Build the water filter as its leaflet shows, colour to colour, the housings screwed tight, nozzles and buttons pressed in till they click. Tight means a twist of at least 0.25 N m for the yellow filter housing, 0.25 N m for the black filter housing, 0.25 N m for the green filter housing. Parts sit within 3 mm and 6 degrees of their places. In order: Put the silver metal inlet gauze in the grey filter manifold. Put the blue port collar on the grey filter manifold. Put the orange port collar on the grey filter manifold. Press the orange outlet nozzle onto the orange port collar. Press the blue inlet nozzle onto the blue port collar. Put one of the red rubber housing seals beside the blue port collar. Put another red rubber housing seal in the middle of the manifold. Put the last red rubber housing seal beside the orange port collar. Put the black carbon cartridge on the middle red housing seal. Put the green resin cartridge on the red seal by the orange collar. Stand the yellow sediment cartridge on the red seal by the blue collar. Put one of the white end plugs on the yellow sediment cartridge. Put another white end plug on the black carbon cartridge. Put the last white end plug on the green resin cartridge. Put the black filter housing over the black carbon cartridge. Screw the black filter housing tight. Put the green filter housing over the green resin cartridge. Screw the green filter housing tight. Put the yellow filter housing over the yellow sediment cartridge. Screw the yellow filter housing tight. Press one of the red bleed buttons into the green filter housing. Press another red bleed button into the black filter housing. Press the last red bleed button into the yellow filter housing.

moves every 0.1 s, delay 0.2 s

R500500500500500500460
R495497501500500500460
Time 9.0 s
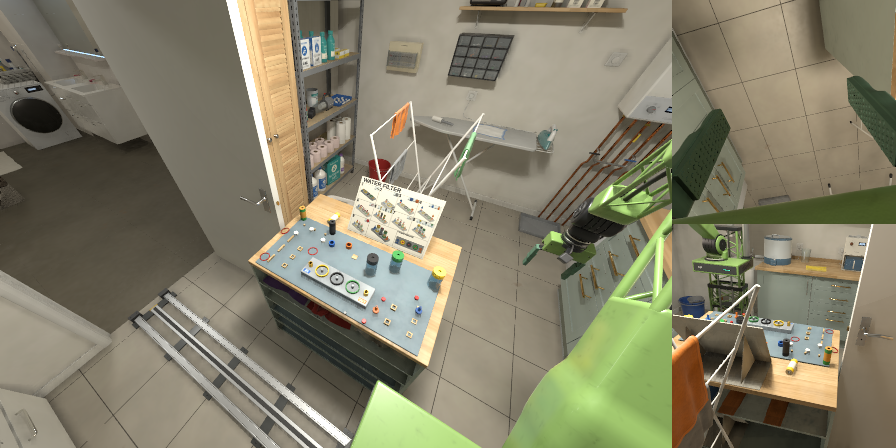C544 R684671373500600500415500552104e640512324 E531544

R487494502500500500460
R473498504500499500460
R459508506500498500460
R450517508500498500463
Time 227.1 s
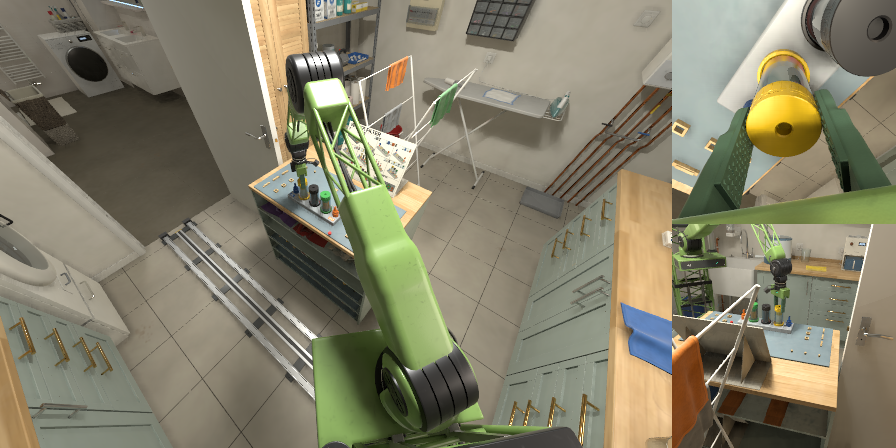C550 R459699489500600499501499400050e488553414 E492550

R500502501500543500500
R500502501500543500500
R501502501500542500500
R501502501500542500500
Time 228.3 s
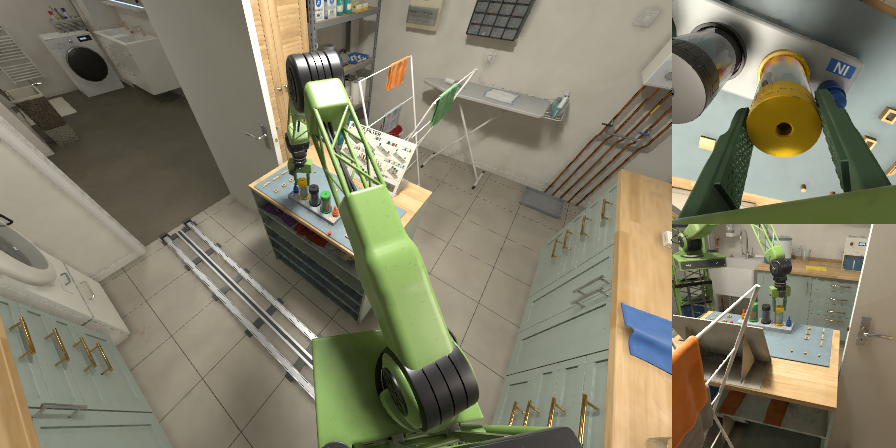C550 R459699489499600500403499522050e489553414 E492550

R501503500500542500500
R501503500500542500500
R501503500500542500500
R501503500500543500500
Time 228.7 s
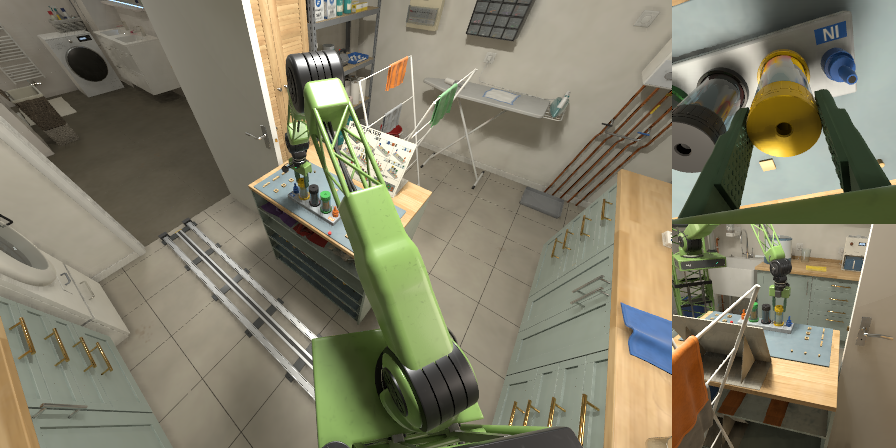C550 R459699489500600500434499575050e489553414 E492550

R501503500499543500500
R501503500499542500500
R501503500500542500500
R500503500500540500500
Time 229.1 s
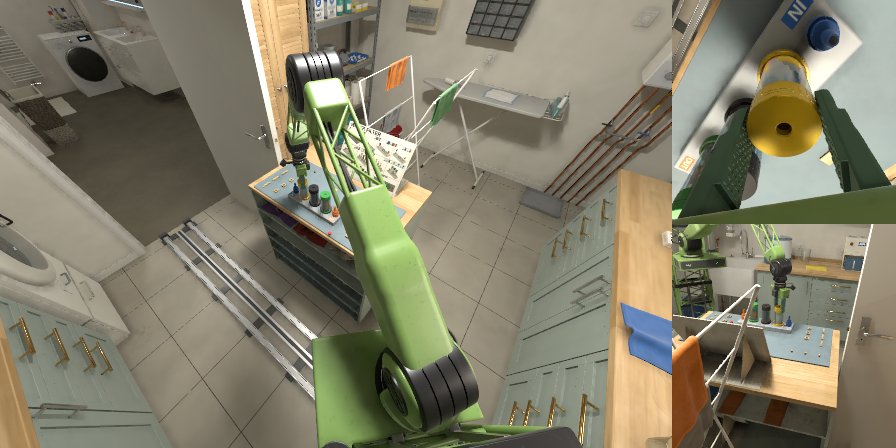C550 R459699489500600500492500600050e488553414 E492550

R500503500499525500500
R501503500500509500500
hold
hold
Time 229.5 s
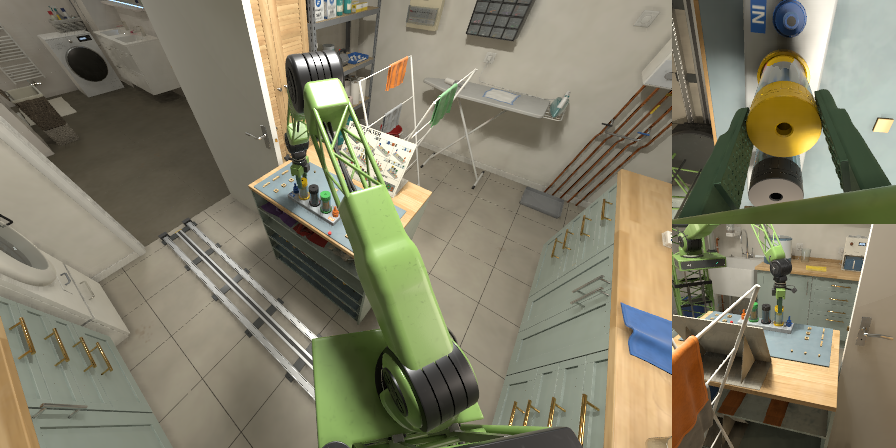C550 R459699489500600500536500593050e488553414 E492550

R500503500500500500510
R500503500500500500507
hold
hold
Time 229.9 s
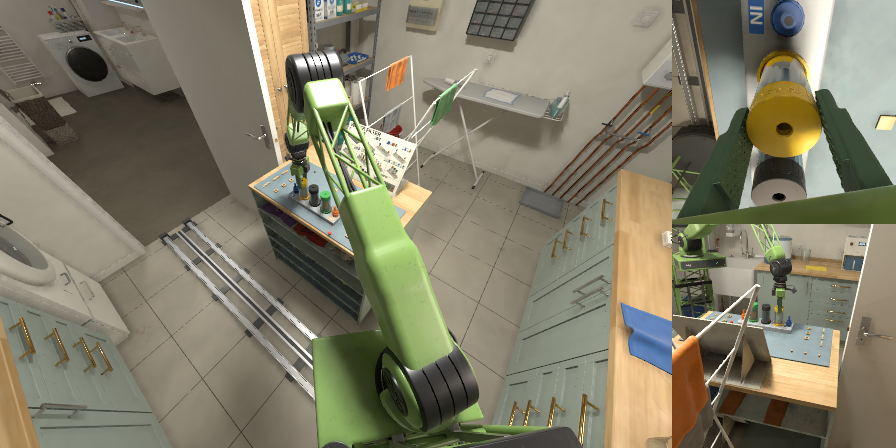C550 R459700489500600500536500593060e488553414 E492550

R500499499500497500500
R500499500500483500500
R501498500500467500500
R501498500500459500500
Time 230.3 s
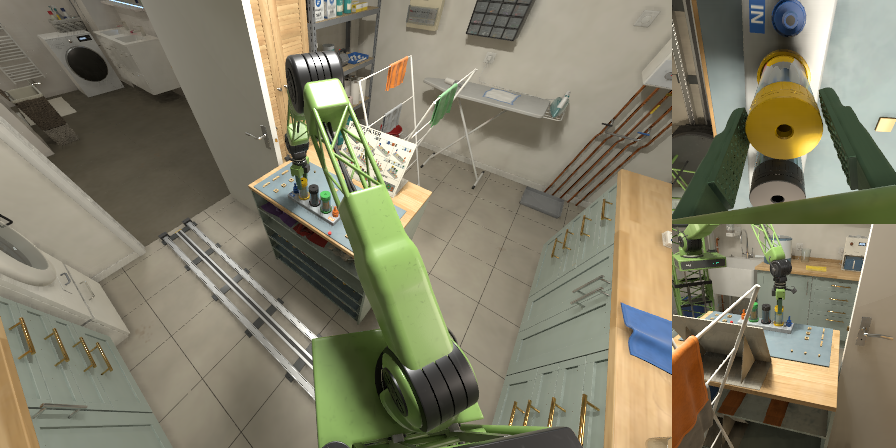C550 R459700489500600500526500596057e488553414 E492550

R500499500499458500500
R500500500499458500500
R500500501500458500500
R500500500500458500500
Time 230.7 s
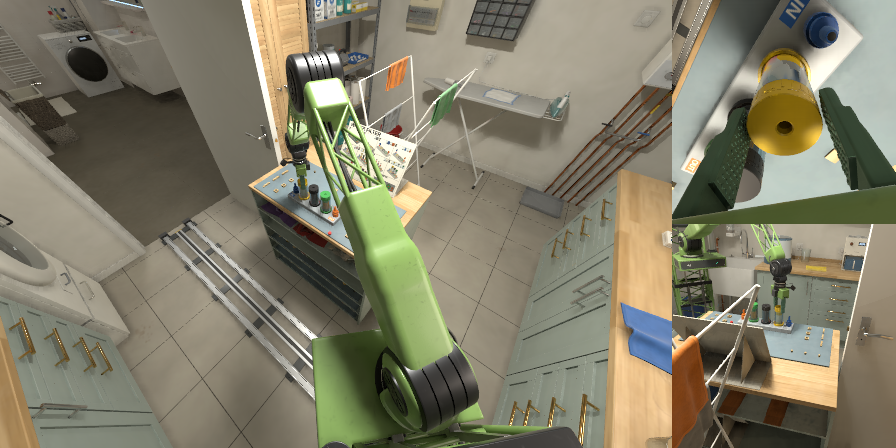C550 R459699489500600500465500594057e489553414 E492550

R500500500500458500500
R500501500500458500500
R500500500500458500500
R500500500500458500500
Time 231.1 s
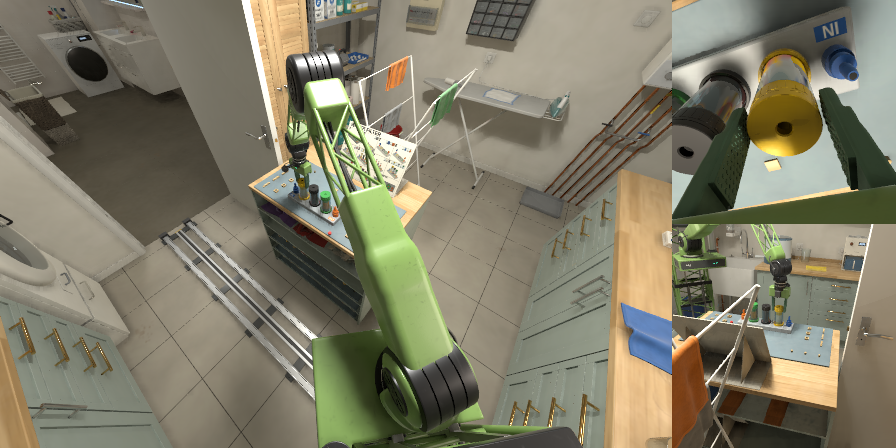C550 R459699489500600500413500549057e488553414 E492550

R500500501500459500500
R500500501500459500500
R500500500500458500500
R500500500500458500500
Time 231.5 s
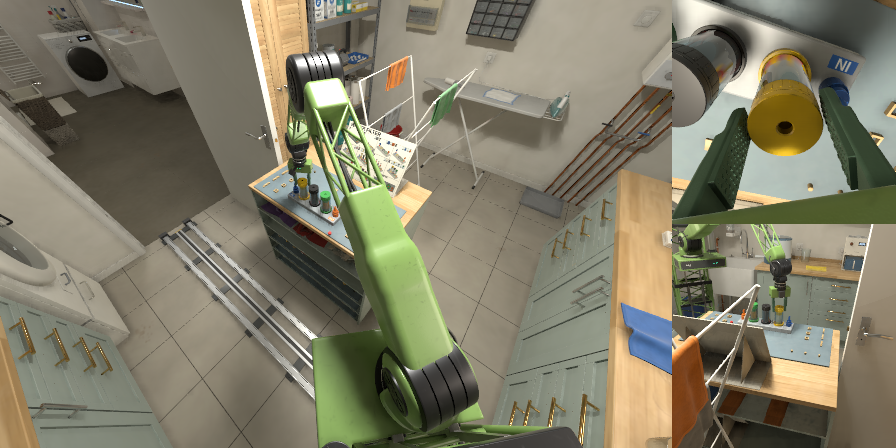C550 R459699489500600500400500497057e489553414 E492550

R500500500500458500500
R499500500500458500500
R499500500500458500500
R500500500500458500500
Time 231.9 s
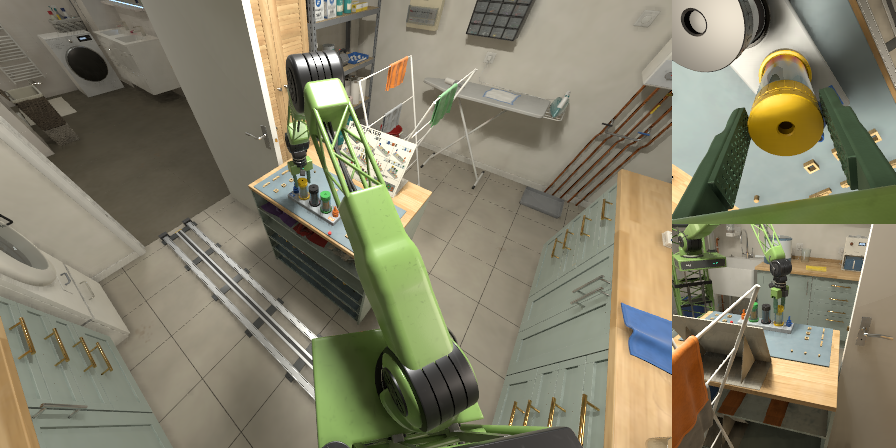C550 R459699489500600500421500438057e488553414 E492550

R500500500500458500500
R500500500500458500500
R500500500500458500500
R500500500500458500500
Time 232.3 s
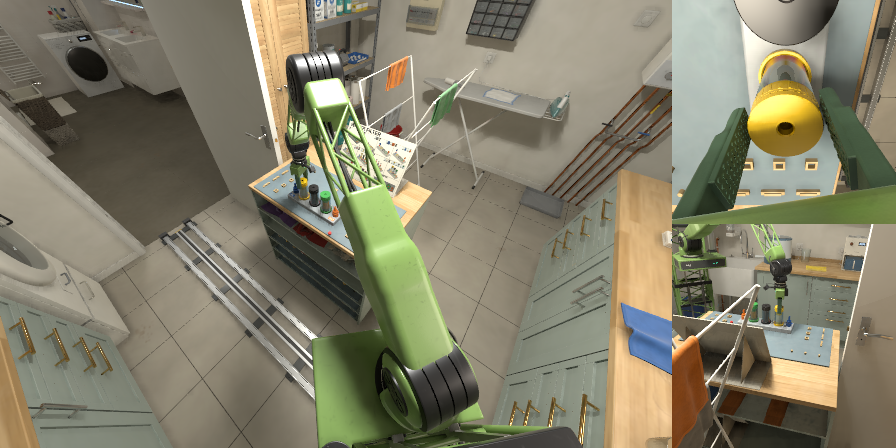C550 R459699489500600500473500404057e489553414 E492550

R500500500500458500500
R500500500500458500500
R500500500500459500500
R500500499500459500500
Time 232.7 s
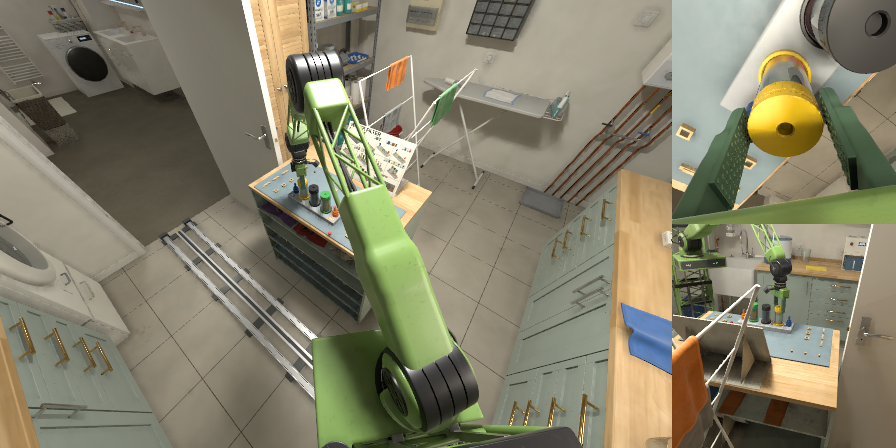C550 R459699489500600500535500406057e489553414 E492550

R500500499500458500500
R500500500500458500500
R500500500500461500500
R500500500500475500500
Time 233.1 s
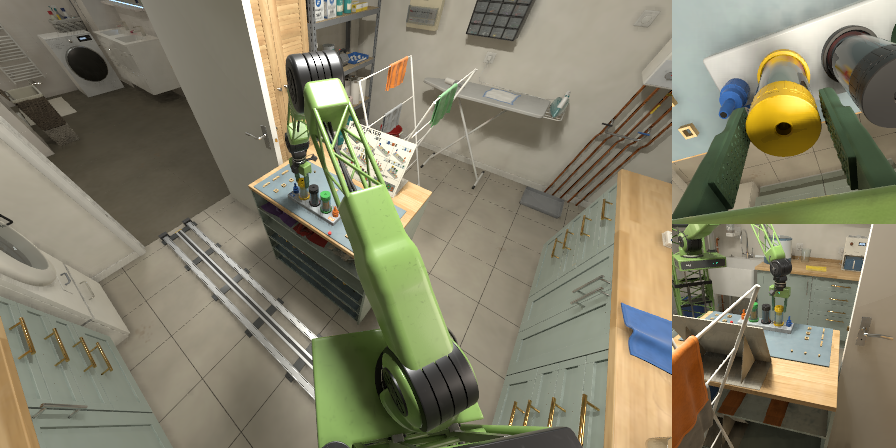C550 R459699489500600500587500450057e488553414 E492550

hold
hold
hold
R500500500500500500460
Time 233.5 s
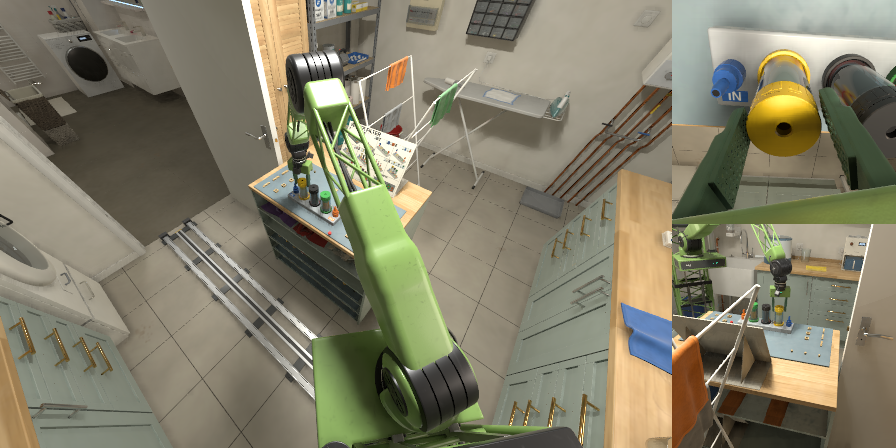C550 R459699489500600500593500464057e488553414 E492550

R500500500500500500460
R500500500500500500460
R500500500500500500490
R500500500500500500490
R500500500500500500490
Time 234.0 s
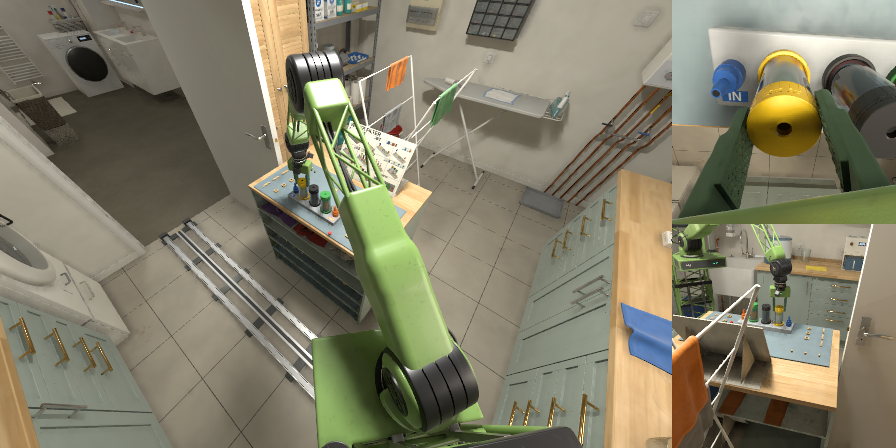C550 R459699489500600500593500464050e488553414 E492550

R500501500500510500500
R500501500500526500500
R500501500500538500500
R500502500500542500500
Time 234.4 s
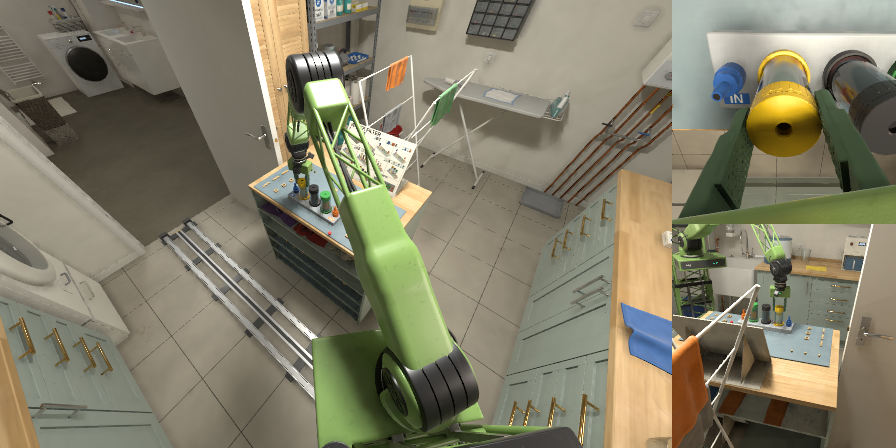C550 R459699489500600500581500442050e488553414 E492550

R500502500500542500500
R500502500500542500500
R500502501500542500500
R500502501500542500500
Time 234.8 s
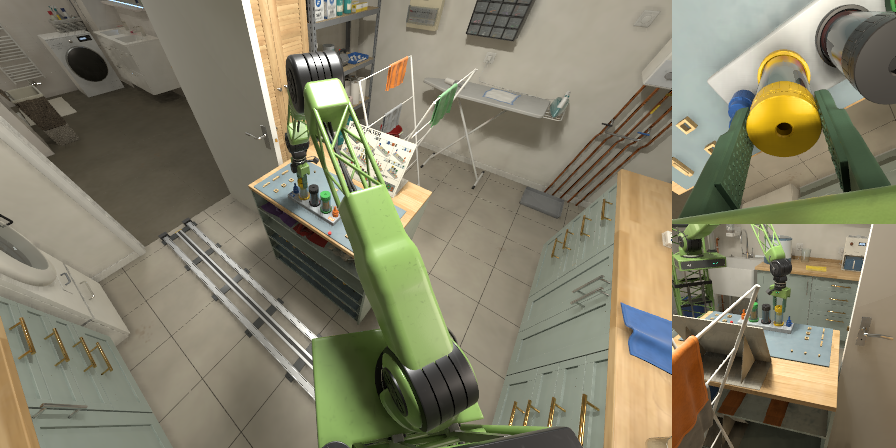C550 R459699489500600500539500408050e488553414 E492550

R500502501500542500500
R500502501500542500500
R500502501500542500500
R500502501500542500500
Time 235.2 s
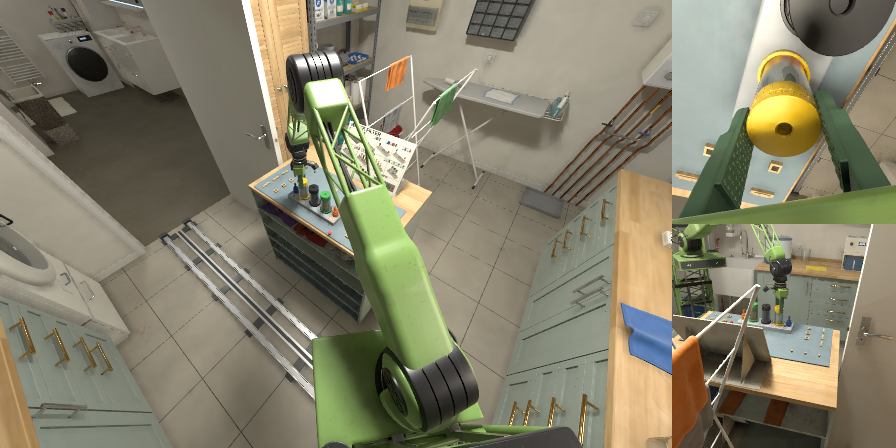C550 R459699489500600500477500403050e489553414 E492550

R500502501500542500500
R500502501500542500500
R500502501500542500500
R500502501500542500500
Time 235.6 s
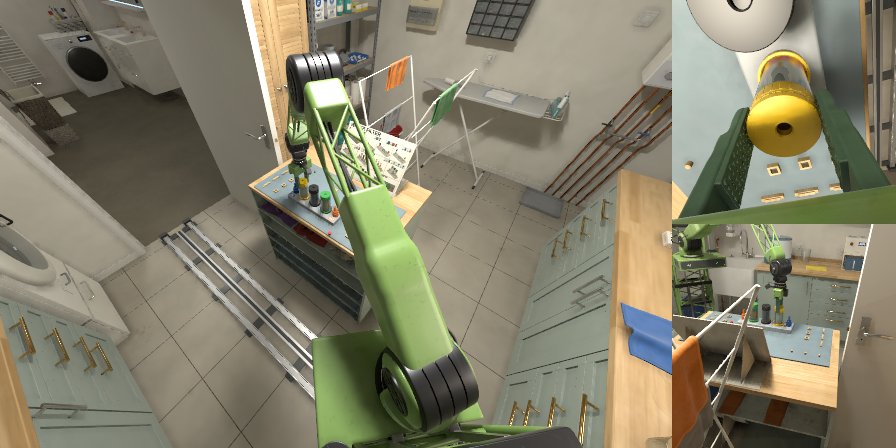C550 R459699489500600500424500435050e488553414 E492550

R501502501500542500500
R501502501500542500500
R501502501500542500500
R501502501500542500500
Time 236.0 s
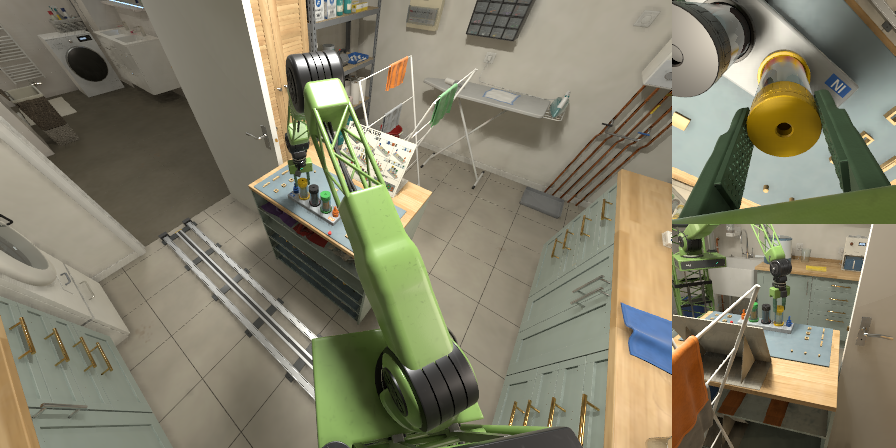C550 R459699489500600500400500492050e489553414 E492550

R501502501500542500500
R501502501500542500500
R501502501500542500500
R501503500500542500500
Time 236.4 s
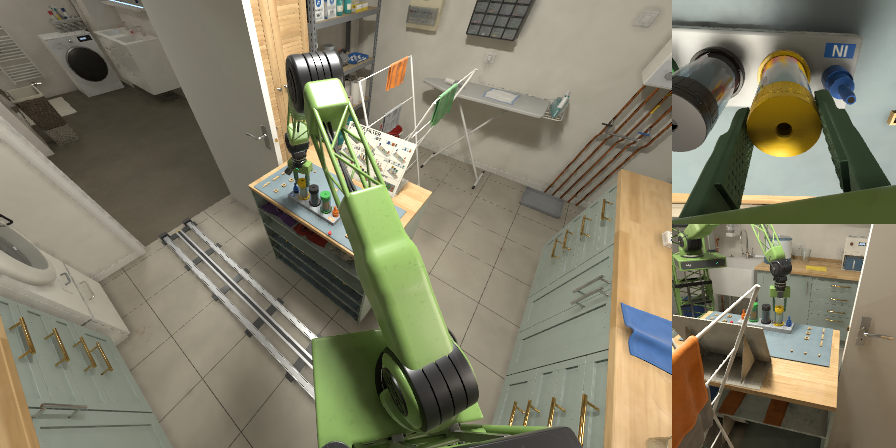C550 R459699489500600500419500559050e488553414 E492550

R501503500500542500500
R501503500500542500500
R501503500500542500500
R501503500500542500500
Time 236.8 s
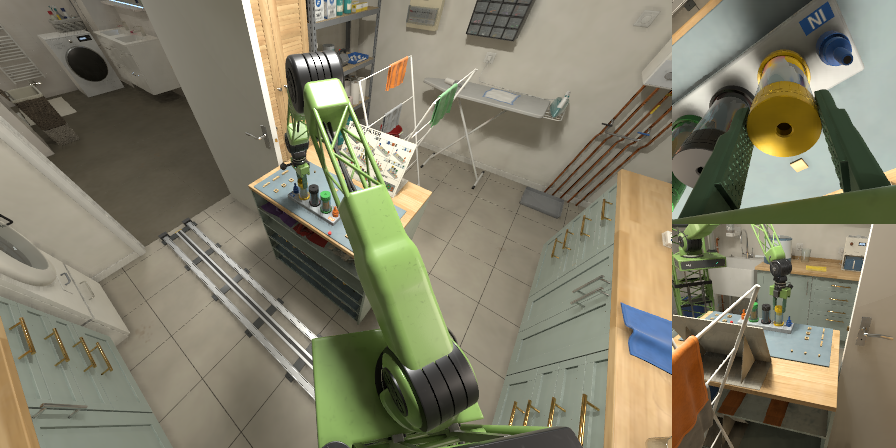C550 R459700489500600500461500592050e488553414 E492550

R501503500500542500500
R501503500500542500500
R501503500500532500500
R501503500500516500500
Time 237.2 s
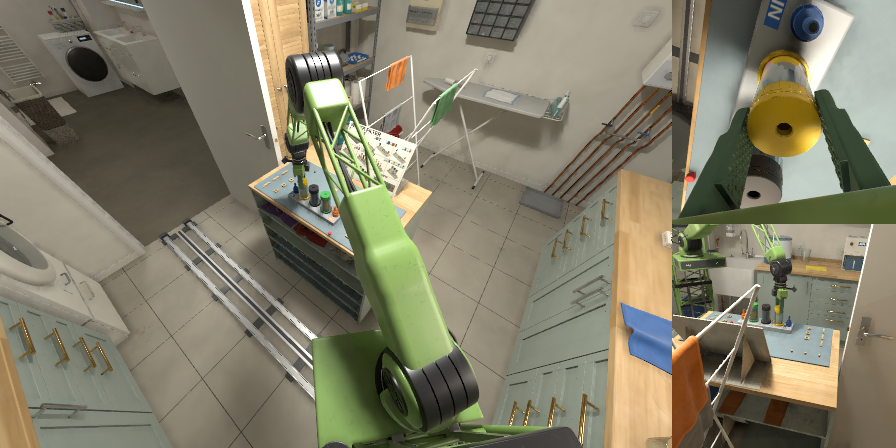C550 R459700489500600500523500597050e488553414 E492550

hold
hold
R501503500500499500510
R501503500500499500508
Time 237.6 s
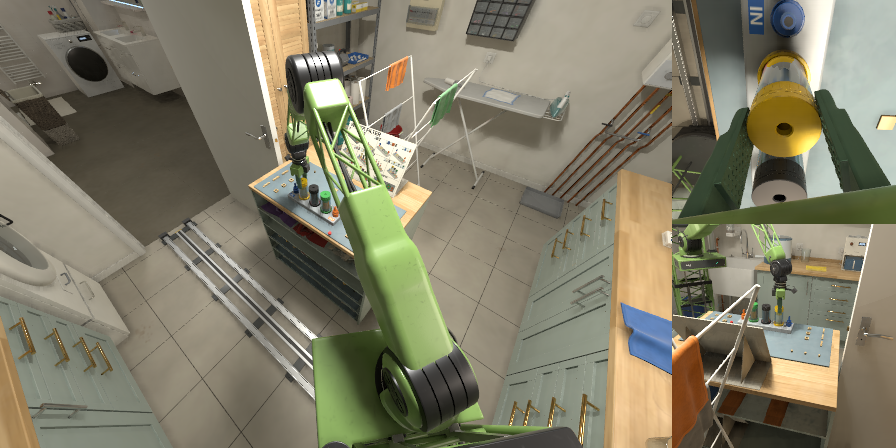C550 R459700489500600500537500593050e488553414 E492550

hold
hold
R500499500500497500500
R500497500500483500500
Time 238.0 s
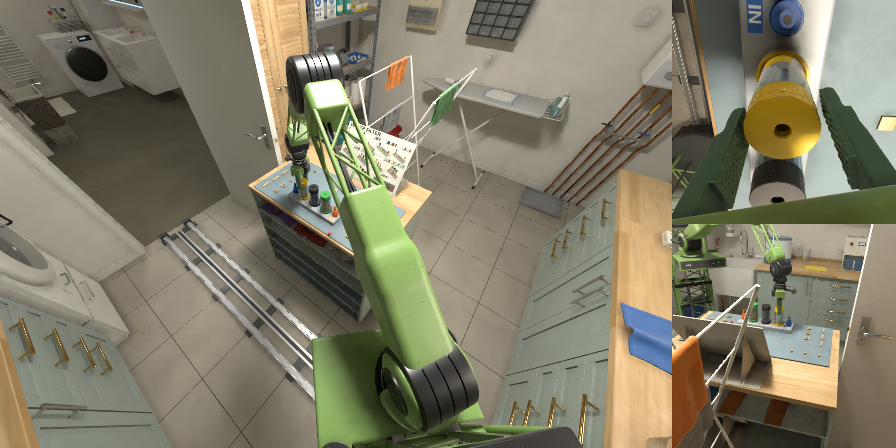C550 R459700489500600500536500593058e488554414 E492550

R500498500500467500500
R500499500500459500500
R500499500500458500500
R500500500500458500500
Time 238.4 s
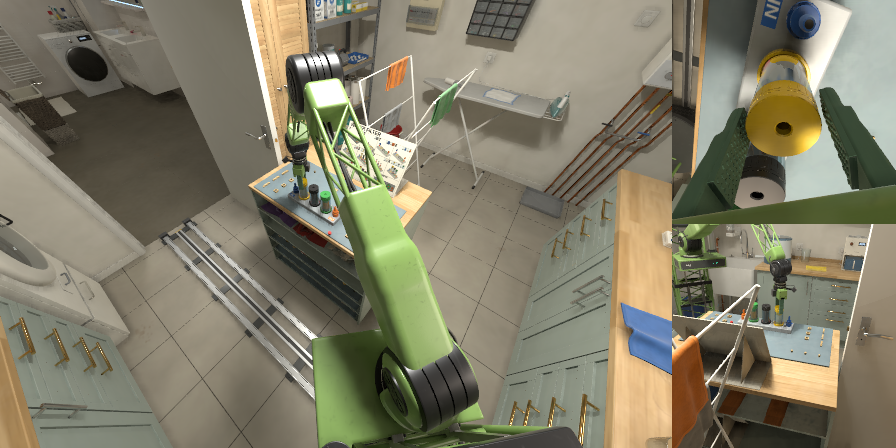C550 R459700489500600500489500599058e488553414 E492550

R500500500500458500500
R500500500500458500500
R500500500500458500500
R500500500500458500500
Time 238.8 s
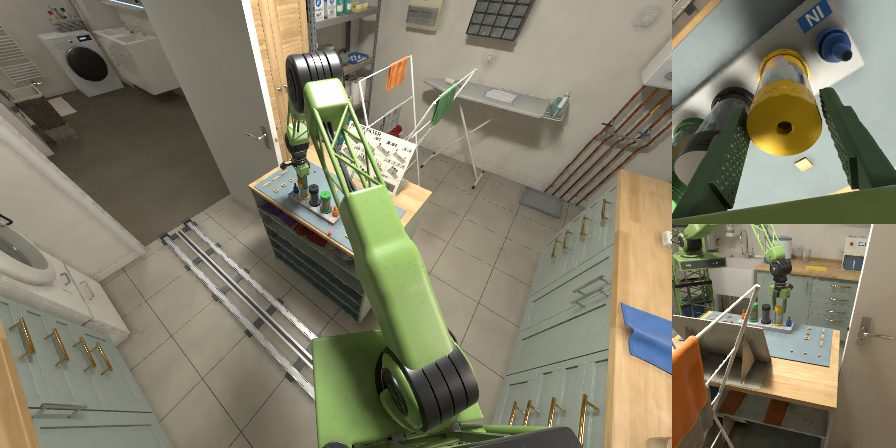C550 R459699489500600500432500574058e488553414 E492550

R500500501500458500500
R500500501500458500500
R500500500500458500500
R500501500500458500500
